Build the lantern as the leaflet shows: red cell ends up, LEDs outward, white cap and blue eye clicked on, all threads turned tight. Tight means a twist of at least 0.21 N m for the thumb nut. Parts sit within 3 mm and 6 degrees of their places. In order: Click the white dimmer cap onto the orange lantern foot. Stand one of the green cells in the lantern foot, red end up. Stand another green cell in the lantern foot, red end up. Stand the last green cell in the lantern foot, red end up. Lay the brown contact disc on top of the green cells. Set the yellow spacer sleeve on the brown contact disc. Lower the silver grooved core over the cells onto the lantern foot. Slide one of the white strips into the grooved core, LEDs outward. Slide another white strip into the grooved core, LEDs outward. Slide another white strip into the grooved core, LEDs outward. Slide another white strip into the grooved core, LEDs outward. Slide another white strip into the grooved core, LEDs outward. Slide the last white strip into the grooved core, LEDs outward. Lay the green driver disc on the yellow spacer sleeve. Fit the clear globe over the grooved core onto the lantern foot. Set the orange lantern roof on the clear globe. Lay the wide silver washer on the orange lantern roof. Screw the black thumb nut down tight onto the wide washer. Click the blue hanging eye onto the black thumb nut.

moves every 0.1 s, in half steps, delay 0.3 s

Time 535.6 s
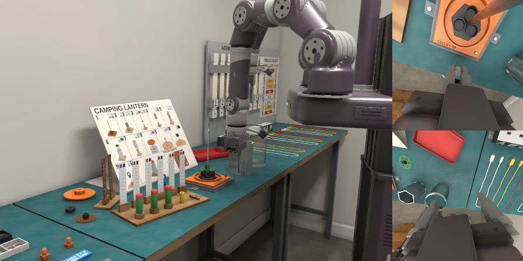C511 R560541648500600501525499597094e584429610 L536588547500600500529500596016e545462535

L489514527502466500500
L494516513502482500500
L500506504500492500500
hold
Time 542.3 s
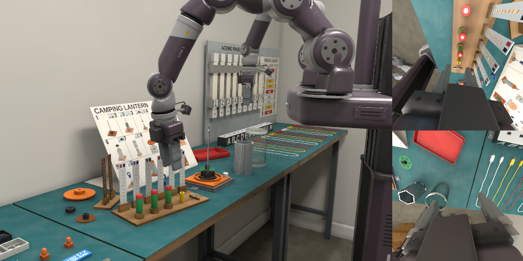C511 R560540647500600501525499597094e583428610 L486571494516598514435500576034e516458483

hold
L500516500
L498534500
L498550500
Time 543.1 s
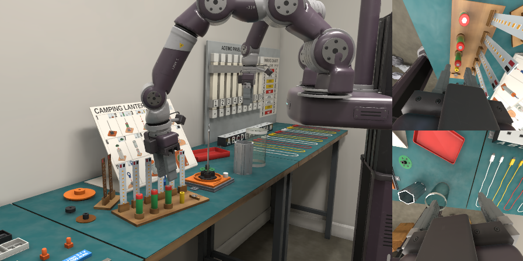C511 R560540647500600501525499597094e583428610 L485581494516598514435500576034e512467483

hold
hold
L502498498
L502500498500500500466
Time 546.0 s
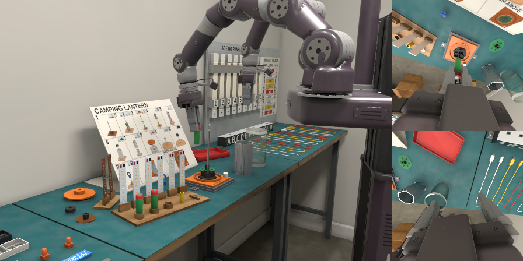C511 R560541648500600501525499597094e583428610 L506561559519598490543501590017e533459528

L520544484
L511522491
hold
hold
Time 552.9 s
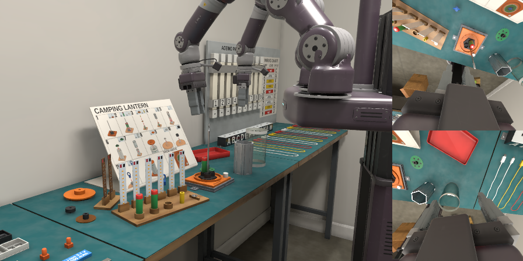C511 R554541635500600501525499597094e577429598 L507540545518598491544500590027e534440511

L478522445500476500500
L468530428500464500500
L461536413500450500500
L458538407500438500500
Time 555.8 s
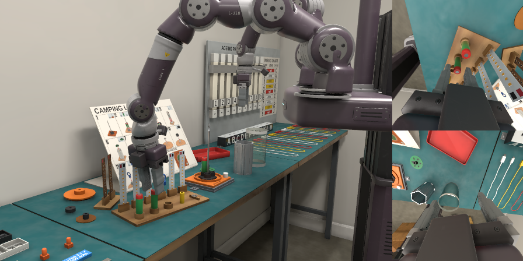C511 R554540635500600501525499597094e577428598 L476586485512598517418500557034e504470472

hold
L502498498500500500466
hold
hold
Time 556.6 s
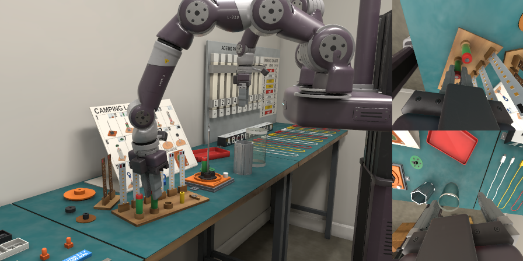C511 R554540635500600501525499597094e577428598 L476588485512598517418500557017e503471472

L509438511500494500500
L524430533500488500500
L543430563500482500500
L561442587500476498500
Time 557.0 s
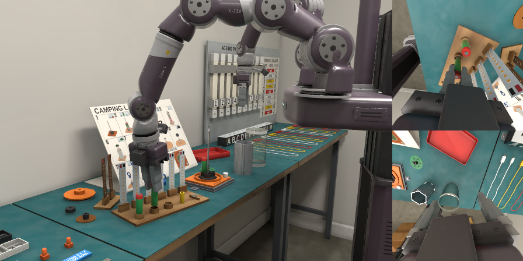C511 R554540635500600501525499597094e577428598 L477579486511598517417500555017e506463472

L569456602502470498500
L572468607502468498500
L572476607502468498500
L572482609502468498500
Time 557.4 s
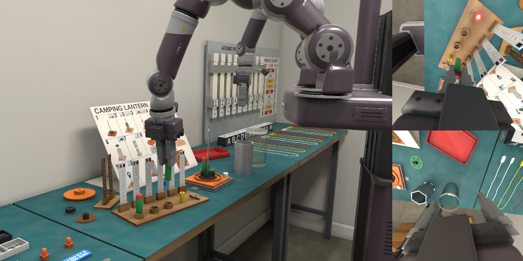C511 R554541635500600501525499597094e577428598 L489567503508598518408500540017e515449483

L572486609502468500500
L572492609502470500500
L571502607504474498500
L556524591504482498500
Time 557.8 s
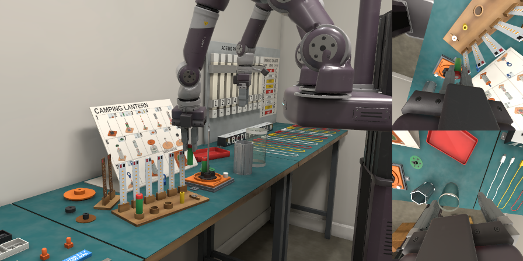C511 R554541635500600501525499597094e577429598 L504563526503598519401500517017e526443499

L531552568502492500500
L513558548
L502546532502498500500
L502528520
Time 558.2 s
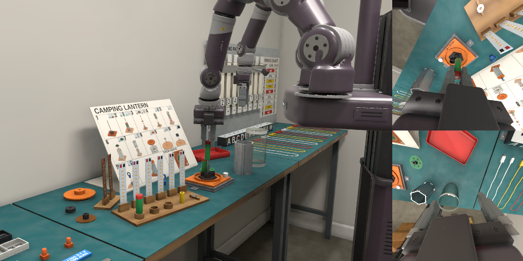C511 R554541636500600501525499597094e577428598 L516569545501598520400500504017e533448514

L501512508
hold
hold
hold
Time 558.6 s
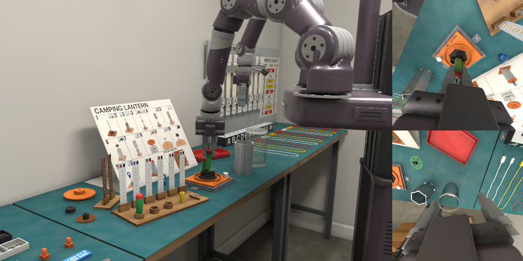C511 R554541635500600501525499597094e577428598 L516576550500598520400500503017e533455518

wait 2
L500502496
L500508496
L500510496
L499510494
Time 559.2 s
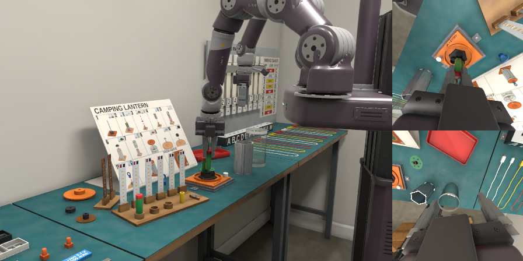C511 R554541635500600501525499597094e577428598 L516576550500598521400500503017e533455518

L499508494
L500508496500500498500
L502510498
L500510498
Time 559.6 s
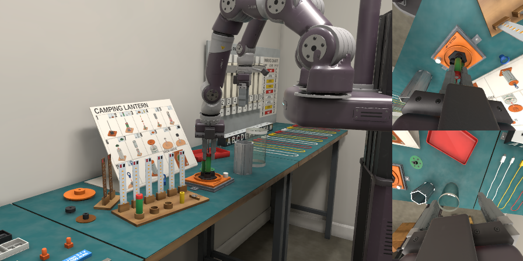C511 R554541635500600501525499597094e577428598 L516579550500598520400500503017e532457518

L500508498
L502508498
L502510496
L500508498
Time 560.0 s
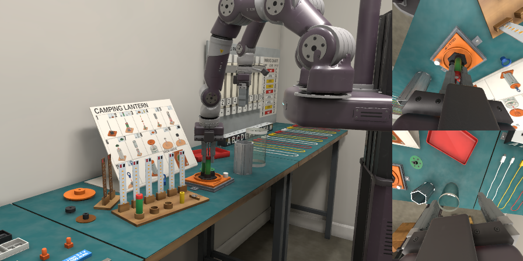C511 R554541635500600501525499597094e577428598 L515581550501598520400501503017e531460518

L500508498
hold
L502498498
hold
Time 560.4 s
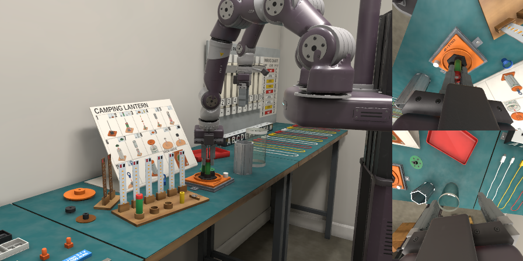C511 R554541635500600501525499597094e577428598 L515583550501598520400501503017e531462519

hold
hold
hold
hold
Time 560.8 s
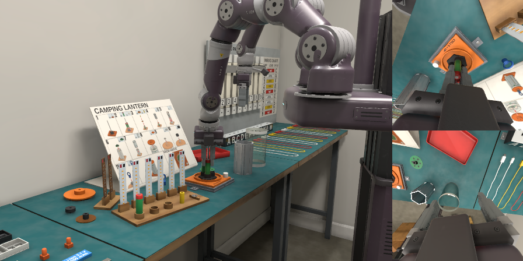C511 R554541635500600501525499597094e577429598 L515583550501598520400501503017e531462519

L500498496500500500517
hold
L502498496
hold
hold
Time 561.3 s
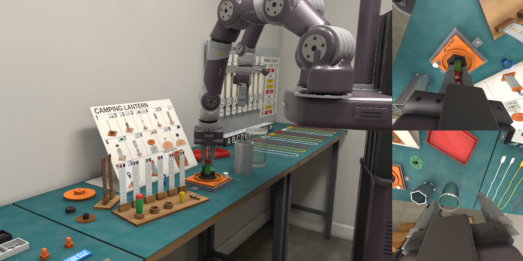C511 R554541635500600501525499597094e577428598 L515583550501598520400501503034e531462519

L502488498
L502472498
L502448498
L502426496
L497416488500502500500
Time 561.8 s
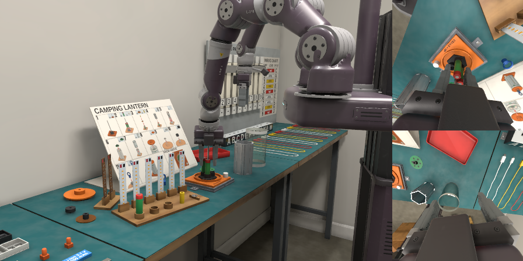C511 R554541635500600501525499597094e577428598 L516582550502598520400501503034e531459518

L491416477500506500500
L471436450500512500500
L449468416500520500500
L434494392500530500500
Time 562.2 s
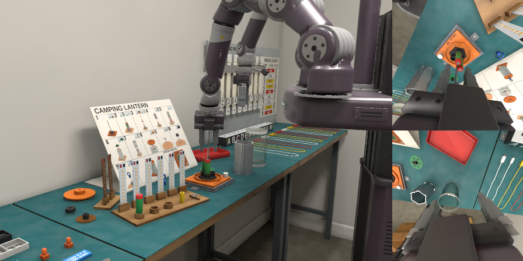C511 R554541635500600501525499597094e577428598 L515566549501598521400500504034e534444513

L430508387498536502500
L432512386498538502500
L432512386498540500500
L434512388498542500500
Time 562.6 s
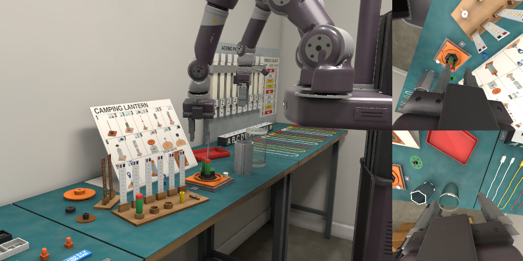C511 R554541635500600501525499597094e577429598 L503560531505598521402500522034e525442499

L432514386498542502500
L431516383500540502500
L431516383500538502500
L434520390498534502500
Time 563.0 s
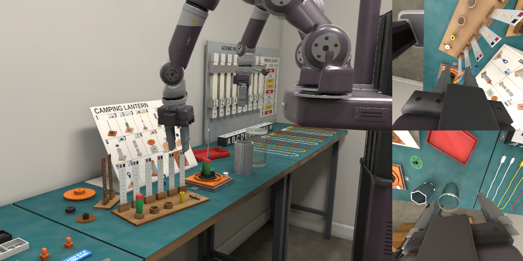C511 R554541635500600501525499597094e577429598 L488563508511598519413500550034e515447484

L439526399498530502500
L454528424498520502500
L473530453498512502500
L489524477498506502500
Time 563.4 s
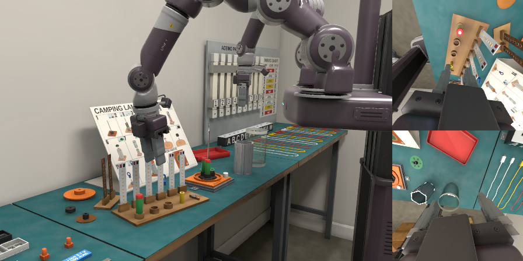C511 R554540635500600501525499597094e577428598 L473567485515598516429499571034e507457470

hold
L500500498
hold
hold
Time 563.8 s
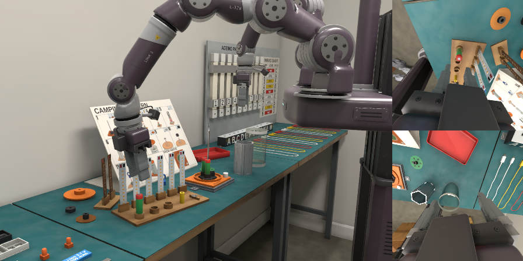C511 R554540635500600501525499597094e577428598 L468573476516598514435500576034e504463467

L500508498
L498522498
L496542500
L496558500
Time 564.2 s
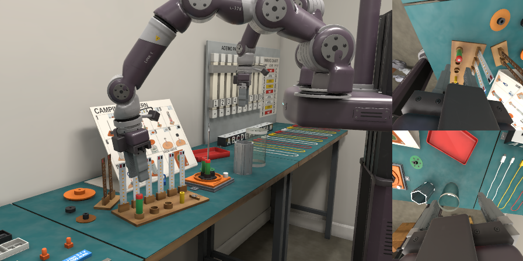C511 R554540635500600501525499597094e577428598 L468573476515598513435500576034e504464467

L498558500
L500546498
L502526498
hold
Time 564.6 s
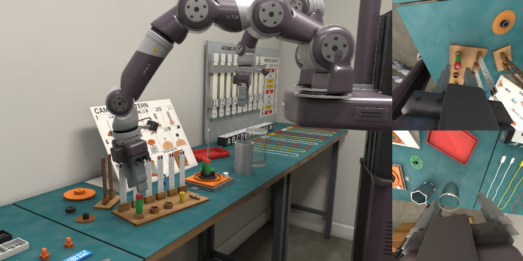C511 R554540635500600501525499597094e577428598 L467583476516598513435500576034e501474467

L502500500
hold
L502498498500500500466
L502498498
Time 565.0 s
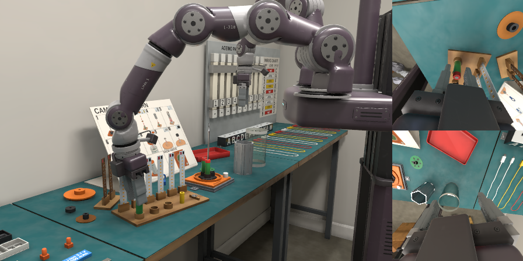C511 R554540635500600501525499597094e577428598 L467588476515598514435500576034e501477467

hold
hold
hold
L502488500
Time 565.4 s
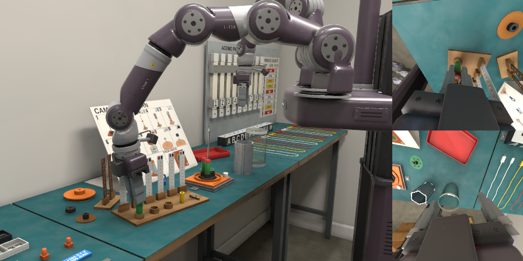C511 R554540635500600501525499597094e577428598 L467588476516598513435500576017e501477467

L502474500
L502458498
L502448498
L518446504500510500500
L545450513500524500500
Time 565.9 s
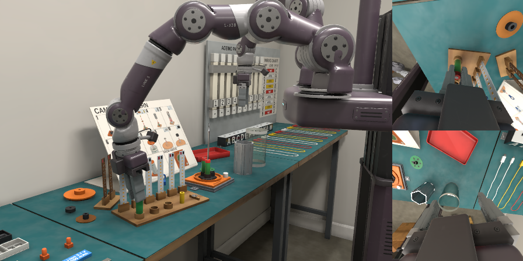C511 R554540635500600501525499597094e577428598 L467584476515598513435500576017e502472467

L578458521500542498500
L608466526500558498500
L617478529500568498500
L613484529500572498500
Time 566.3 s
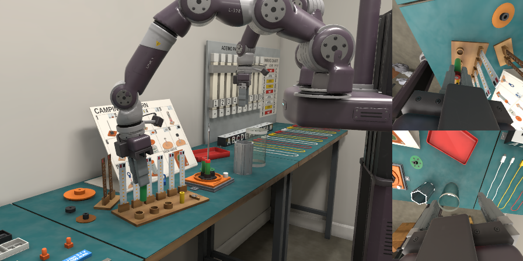C511 R554540635500600501525499597094e577428598 L473574478516598511445499584017e506459470

L605488530498576498500
L595490533498576498500
L585492536500576498500
L574492537500574498500
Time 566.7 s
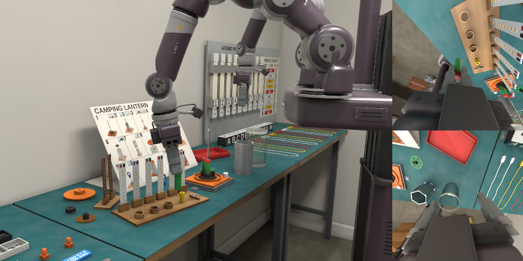C511 R554540635500600501525499597094e577429598 L497569484520598502493500600017e515448479

L564490539500574498500
L555490544500574500500
L549492550500576500500
L542492555500574498500
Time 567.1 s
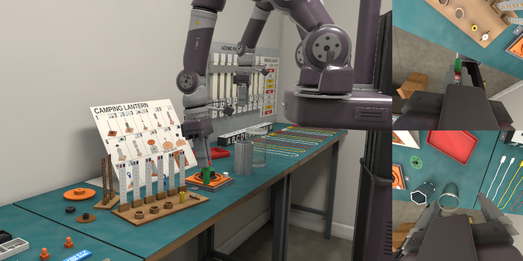C511 R554541635500600501525499597094e577429598 L514567492518598490548501588017e523444491

L533492560500574498500
L529492566502574500500
L520492571502574500500
L515490578500574498500
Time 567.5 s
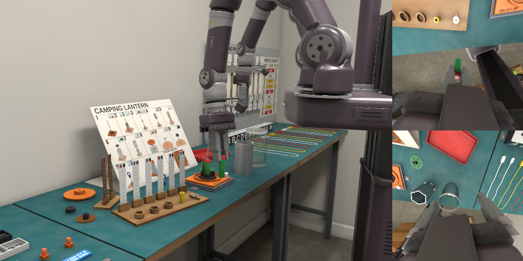C511 R554541635500600501525499597094e577429598 L524566503510598481587501548017e533442504

L510490586500574498500
L503490597502574500500
L496490608502574500500
L493492618500572500500
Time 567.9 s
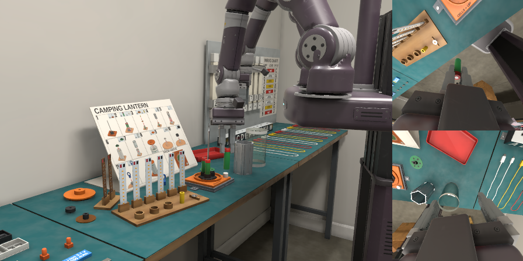C511 R554541635500600501525499597094e577429598 L528564519499598479600500495017e543441515

L492498624502568500500
L492508622502560500500
L484530589502546500500
L472554533502524500500
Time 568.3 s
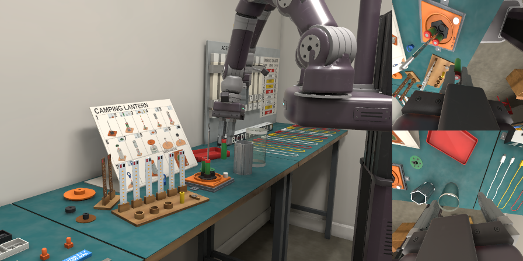C511 R554541635500600501525499597094e577428598 L528562543488598482582499443017e550446525

L468558498504508500500
L471546487
L483526488
L493510493
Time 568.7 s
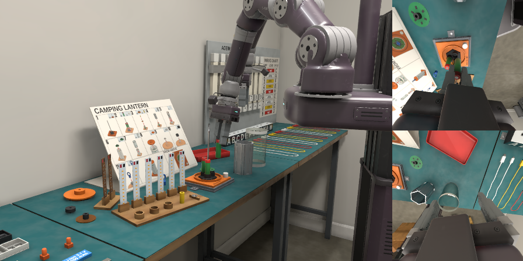C511 R554541636500600501525499597094e577428598 L524571558484598486563499422017e548457531

L500500496500500502500
hold
hold
hold
